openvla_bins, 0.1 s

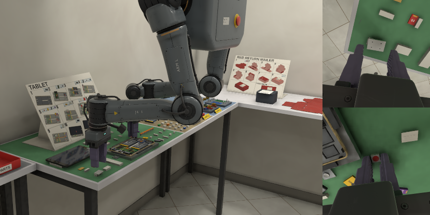R -135 128 1721, -3 96 26, -77 -19 61, 16. L -225 193 1309, -3 97 26, 37 -23 90, 40. Base. Camera 583, 3 -97 -26

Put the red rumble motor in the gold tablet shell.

128 128 128 128 128 128 27 128 128 128 128 128 128 109 128 128 128
